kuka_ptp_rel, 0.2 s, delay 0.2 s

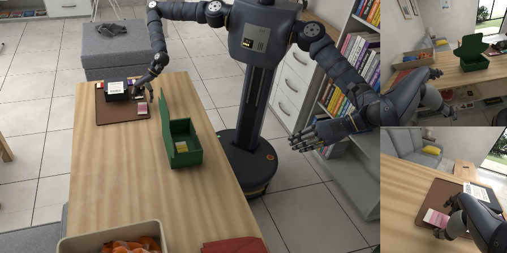R joints 59 82 -90 122 23 -60 126, 476 -395 57, 30 23 -93, 60 -80 -1, 42, tips 15 8 124, 15 85 125, 6 44 74, -10 40 66, -21 39 60. L joints 52 54 -20 72 103 -90 -19, 562 361 264, -18 -47 -86, -81 57 -14, 96, tips 15 12 123, 21 -106 124, 4 -106 125, -13 -107 122, -28 -104 102. Torso joints 691. Base. Camera 1366 372 927, -65 -36 -67, -51 86 3

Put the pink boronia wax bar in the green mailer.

R: PTP_REL {A1 -1.35, A2 -0.95, A3 -0.48, A4 -1.51, A5 -1.75, A6 1.07, A7 1.31}
R: GRIP(35.3)
R: SET_thumb({thumb_x 0.0, thumb_y 3.9, thumb_z 0.0})
R: SET_index({index_x 0.0, index_y -5.0, index_z 0.0})
R: SET_ring({ring_x 0.0, ring_y 0.1, ring_z -1.0})
L: PTP_REL {A1 0.04, A2 -0.03, A3 -0.03, A4 0.02, A5 -0.03, A6 0.01, A7 0.05}
